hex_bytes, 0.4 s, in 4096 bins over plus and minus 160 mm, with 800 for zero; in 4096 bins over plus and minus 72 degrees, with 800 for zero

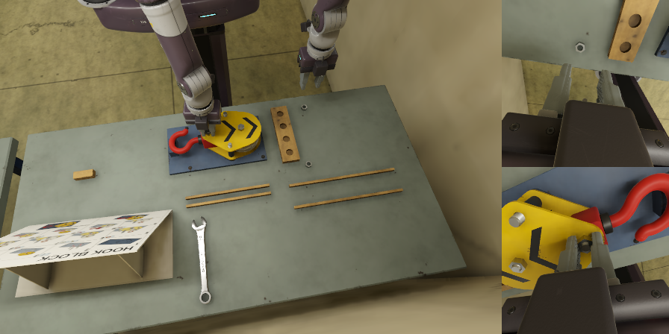R -132 719 432, 0 100 0, -100 0 0, 18. L 177 666 567, 0 100 -1, -99 0 -14, 35. Base. Camera 816, 0 92 40, 100 0 0

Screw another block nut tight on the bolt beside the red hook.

800800800803803D5AFFF800800800800800800A0B800800800
